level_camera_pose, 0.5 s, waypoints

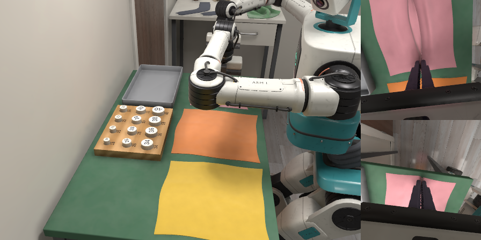R 165 603 1246, -1 100 -9, 99 0 -12, 3. L 139 601 1041, 0 100 7, 99 0 -13, 5. Base. Camera 1468, 0 55 83, 100 0 0
R541651562499600491599500488003 L535650510500600507599500487005 B500500500

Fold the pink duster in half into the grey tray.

R541641562499600493599500488001 L535641510501600507599500486000
